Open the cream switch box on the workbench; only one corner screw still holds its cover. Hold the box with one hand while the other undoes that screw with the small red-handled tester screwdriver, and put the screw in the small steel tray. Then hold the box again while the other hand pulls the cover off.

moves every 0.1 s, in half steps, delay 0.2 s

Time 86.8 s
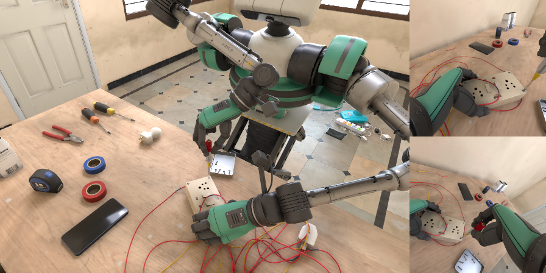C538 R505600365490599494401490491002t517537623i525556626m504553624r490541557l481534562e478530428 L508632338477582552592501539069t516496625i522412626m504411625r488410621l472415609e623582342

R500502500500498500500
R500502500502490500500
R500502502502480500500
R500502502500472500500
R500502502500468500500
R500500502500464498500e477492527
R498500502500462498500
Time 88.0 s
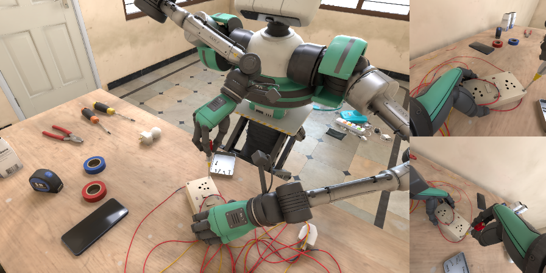C538 R505600366494599491416490446001t518538623i525556626m504553624r490541557l481534562e469529437 L508632338477582552592501539069t516496625i522412626m504411625r488410621l472415609e623582342

R500500500
R500500500500498500500
R500502500498480500500
R500502500498456498500e467504537
R500502500500430498500
R498502500500412498500
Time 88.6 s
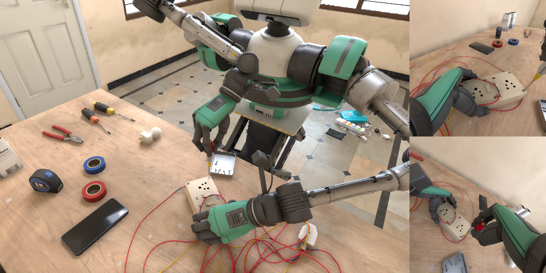C538 R506600366494599490420489440001t519538623i525556626m504553624r490541557l481534562e467530439 L508632338477582552592501539069t515496625i522412626m504411625r488410621l472415609e623582342

R496502503500402498500e429542585
R496500503500402498500
R498500500498416498500
R498500498498436498500
R498500498500464498500
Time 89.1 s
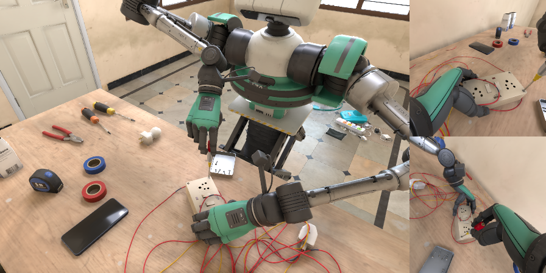C538 R505601366503599490491490401000t521539623i525556626m504552623r490541557l481534562e450539459 L508632338477582552592501539069t515496625i522412626m504411625r488410621l472415609e623582342

R500500498500486498500
hold
hold
R500502500500480500500
R498502500500456500500
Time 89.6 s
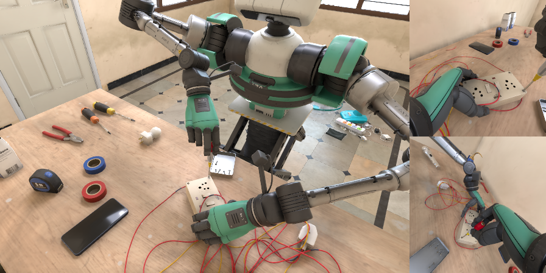C538 R505601366506599490513489402000t521539623i525556626m504552623r490541557l481534562e448542462 L508632338477582552592501539069t515496625i522412626m504411625r488410621l472415609e623582342

R498502498502440500500
R497502496502432500500e481576485 Le498498498
R497502494500424500500e484594471
R495502497500414498500
R497500496500414498500
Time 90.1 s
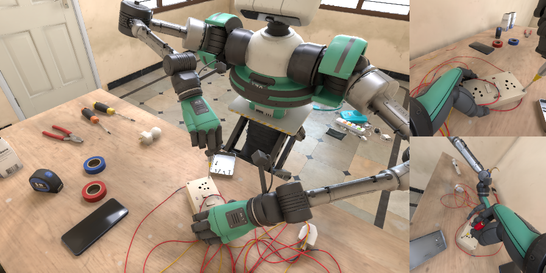C538 R505601366509599494555490417000t521539623i525556626m504552623r490541557l481534562e444556459 L508632338477582552592501539069t515496625i522412626m504411625r488410621l472415609e623582342

R500502498500424498500
R500502498500446500500
R500500498500472500500
R500500500
hold
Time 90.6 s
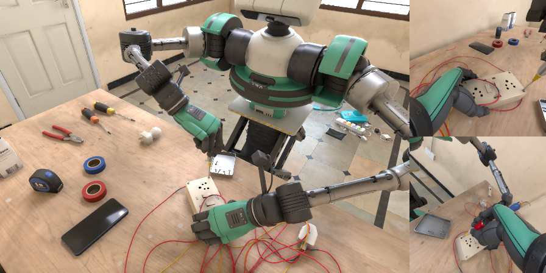C538 R505601365512599500593489464000t521539623i525556626m504552623r490541557l481534562e447566448 L508632338477582552592501539069t515496625i522412626m504411625r488410621l472415609e623582342

hold
R498502498500480502500e509498482
R498502498500456502500
R499502496502432500500
R501500494502416500500e555504418
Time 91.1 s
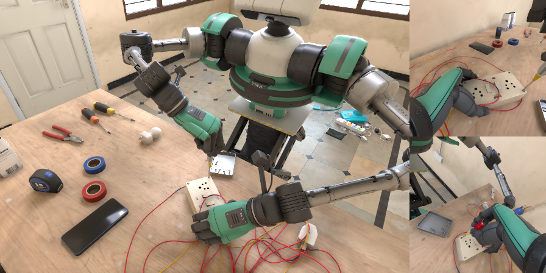C538 R505601365512599501595489470000t521539623i525556626m504552623r490541557l481534562e448566446 L508632338477582552592501539069t515496625i522412626m504411625r488410621l472415609e623582342

R501500494500408502500
R501500496500408502500
R502500498502420502500e574490428
R502500498502438502500
R500500498500464502500
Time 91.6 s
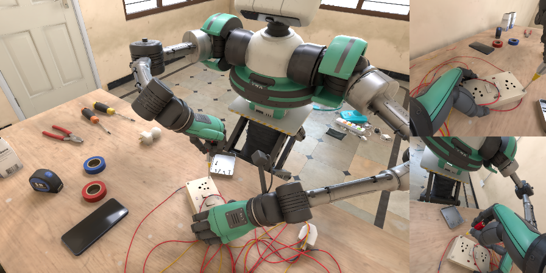C538 R505601365508599508591489540000t521539623i525556626m504552623r490541557l481534562e462567427 L508632338477582552592501539069t516496625i522412626m504411625r488410621l472415609e623582342

hold
hold
hold
R500498500500516500500
R500498500500530500500
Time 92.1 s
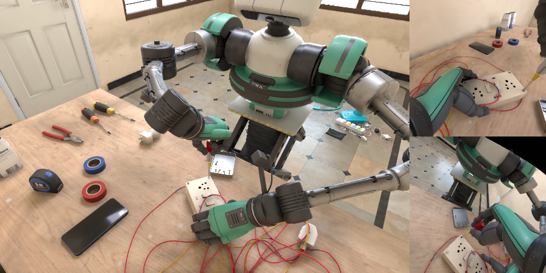C538 R505601364505599511575489565000t521539623i525556626m504552623r490541557l481534562e470566420 L508632338477582552592501539069t516496625i522412626m504411625r488410621l472415609e623582342

R498494502500534500500
R498492502500538500500e465496531
R499490504500564500500e442496558
R497492507500592500500e422498589
R498494509500608500500e419496608
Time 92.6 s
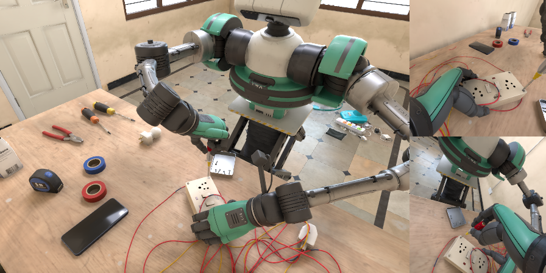C538 R505600364507599509588489546000t521539623i525556626m504552623r490541557l481534562e464566425 L508632338477582552592501539069t516496625i522412626m504411625r488410621l472415609e623582342

R500496508500614498500e429488616
R501498506498614498500e445476613
R503500504498612498500
R505498503500600498500e483440577
R505498503500590498500
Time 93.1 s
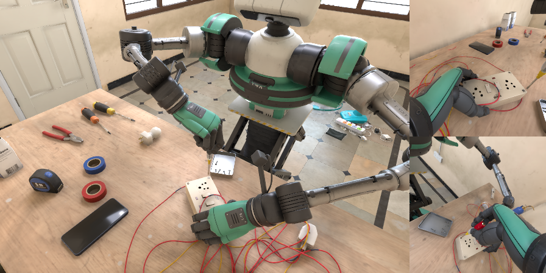C538 R504599366511599500590490457000t521539623i525556626m504552623r490541557l481534562e446563450 L508632338477582552592501539069t516496625i522412626m504411625r488410621l472415609e623582342

R505498503500584500500
R505500503500580500500e517432515
R505500503500578500500e520446496
R504500501500584500500e519476470
R504498497500596500500
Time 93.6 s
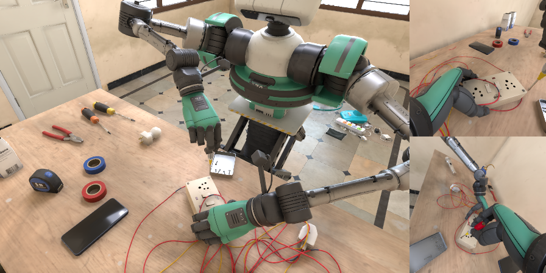C538 R505599366508599492530490405000t521539623i525556626m504552623r490541557l481534562e446547462 L508632338477582552592501539069t516496625i522412626m504411625r488410621l472415609e623582342

R501498496500606500500
R503498493500610502500
R503500493500614502500e583462394
R503500495500614502500e598460399
R502500498503596504500
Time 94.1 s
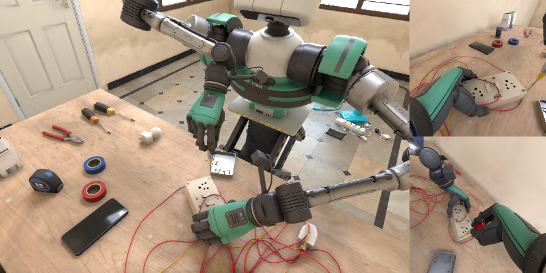C538 R506599366500599488447490416000t521539623i525556626m504552623r490541557l481534562e455538448 L508632338477582552592501539069t516496625i522412626m504411625r488410621l472415609e623582342

R502502500
R500506502502510500500
R498502502500492500500
R498500502500490500500
R500500500
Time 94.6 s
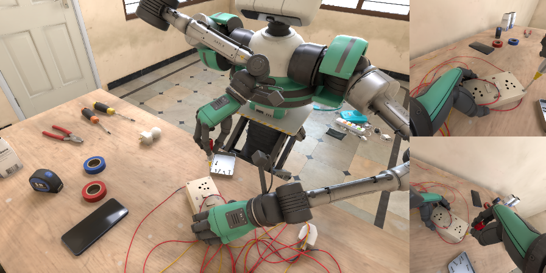C538 R506599365492599491408489461000t521539623i525556626m504552623r490541557l481534562e470534432 L508632338477582552592501539069t516496625i522412626m504411625r488410621l472415609e623582342

hold
hold
hold
R500500500500498500500
hold
R498502500
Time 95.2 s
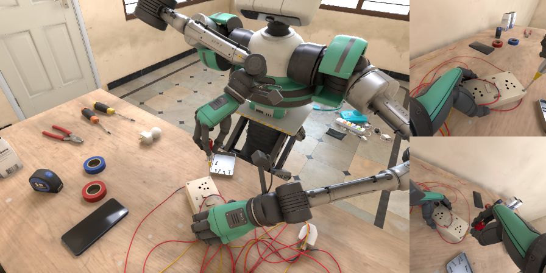C538 R506599365492599491410489457000t521539623i525556626m504552623r490541557l481534562e469534433 L508632338477582552592501539069t516496625i522412626m504411625r488410621l472415609e623582342

R496504499
R496504499500500502500
hold
R502500500
R502500502500498500500
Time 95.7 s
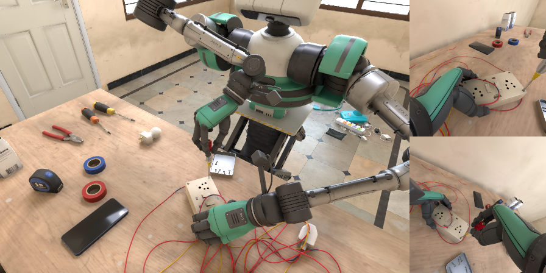C538 R505600365492599491411489457000t521539623i525556626m504552623r490541557l481534562e468534433 L508632338477582552592501539069t516496625i522412626m504411625r488410621l472415609e623582342

R502500502
R502500502
hold
hold
hold
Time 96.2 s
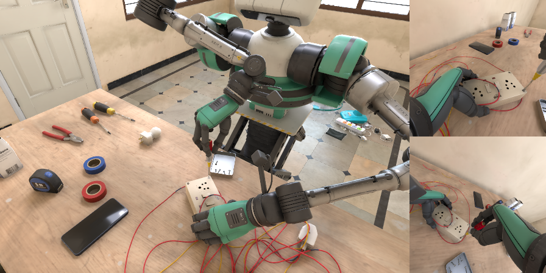C538 R506600365492599491411488456000t521539623i525556626m504552623r490541557l481534562e468534433 L508632338477582552592501539069t516496625i522412626m504411625r488410621l472415609e623582342

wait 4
R500500500500494500500
R500500500500488500500e492494512
R500500502500482500500
R500500502500482498500
R498502500500488498500
hold
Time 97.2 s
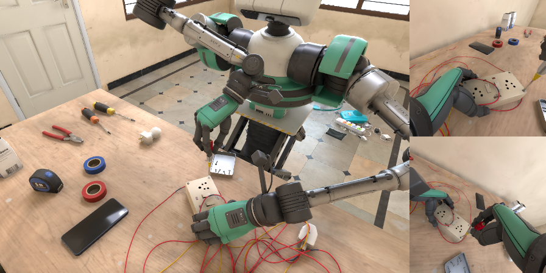C538 R506600366492599490416488448000t521539623i525556626m504552623r490541557l481534562e466533436 L508632338477582552592501539069t516496625i522412626m504411625r488410621l472415609e623582342

hold
hold
R500500500500480500500
R500502500500458500500
R498502502500436500500e452512556
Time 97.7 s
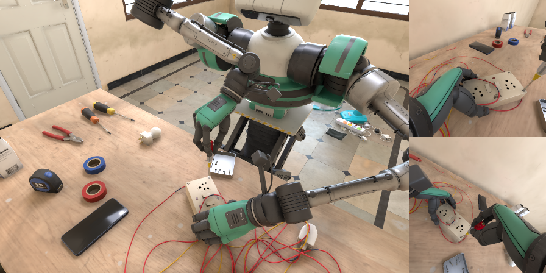C538 R506600365494599489420489441000t521539623i525556626m504552623r490541557l481534562e464534437 L508632338477582552592501539069t516496625i522412626m504411625r488410621l472415609e623582342

R498502502500420498500
R498502502500412498500
R498502502500410498500e444540578
R498502500500410498500
R498502500500412498500
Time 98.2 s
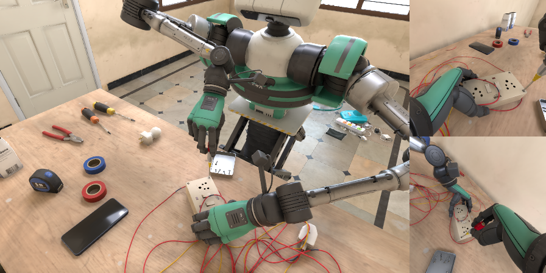C538 R506601366500599488468489406000t521539623i525556626m504551623r490541557l481534562e453539451 L508632338477582552592501539069t515496625i522412626m504411625r488410621l472415609e623582342

R496502499500416498500
R495500497500420498500
R497500494500420498500e482568493
R497500494500416498500
R497502496500414498500
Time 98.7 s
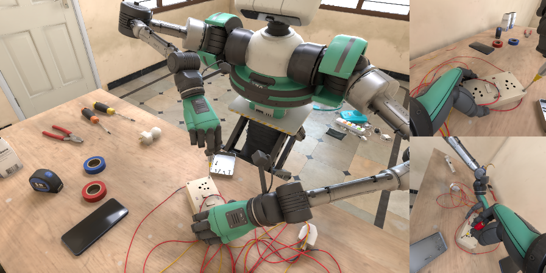C538 R505601366508599492542489410000t521539623i525556626m504551623r490541557l481534562e445549462 L508632338477582552592501539069t515496625i522412626m504411625r488410621l472415609e623582342

R497500496500412500500
R499500496500410500500
R499500496500408500500
R499502496500408500500e546514411
R499500494500410500500
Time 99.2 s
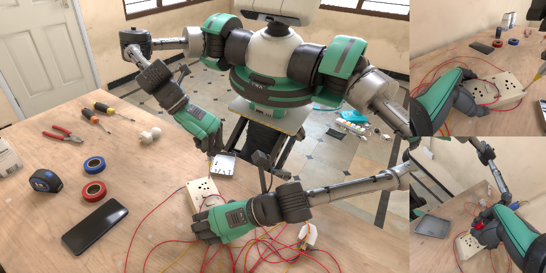C538 R505601365512599500593489465000t521539623i525556626m504551623r490541557l481534562e446565450 L508632338477582552592501539069t515496625i522412626m504411625r488410621l472415609e623582342

R501500494500410502500
R501502496500410502500e573486416
R502500498500420502500
R499500496500434502500
R500500498500456502500
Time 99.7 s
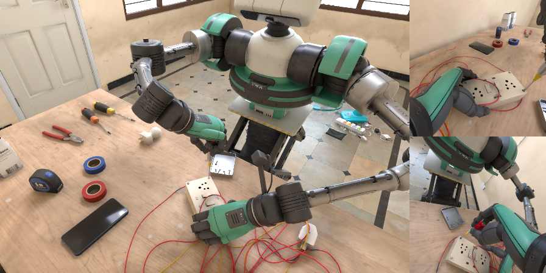C538 R505600365509599509587488549000t521540623i525556626m504551623r490541557l481534562e464566424 L508632338477582552592501539069t516496625i522412626m504411625r488410621l472415609e623582342

hold
hold
R498500500498500502500
hold
R500500498500502502500
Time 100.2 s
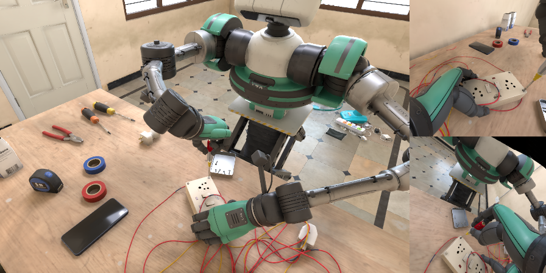C538 R505600365506599511576488564000t521540623i525557626m504551623r490541557l481534562e469565420 L508632338477582552592501539069t516496625i522412626m504411625r488410621l472415609e623582342

R500500500500516502500e488494511
R500498500500530500500
R498494502500534500500
R498492502500538500500
R499490504500566500500e439496563
